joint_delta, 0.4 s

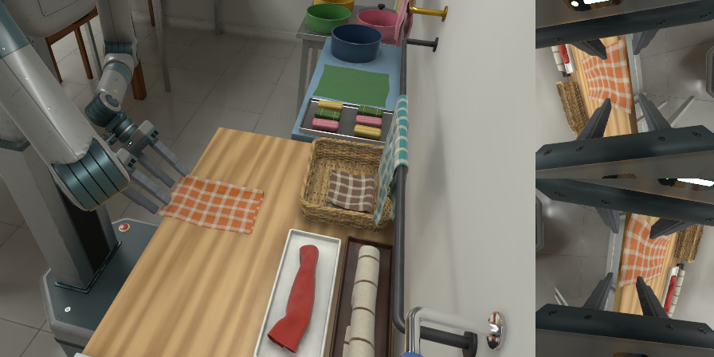R joints 47 18 -143 120 -18 -106 46, 324 -125 838, 73 5 -68, 68 0 73, 52. L joints -9 13 -68 110 -47 -75 -18, 327 -20 842, 73 -5 -68, -68 0 -73, 61. Torso joints 929. Base. Camera 766 -798 1616, -17 73 -67, 97 25 3

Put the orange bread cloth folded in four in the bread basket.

R482536554470473555455500 L518498509470508521512500 T499 B500500500
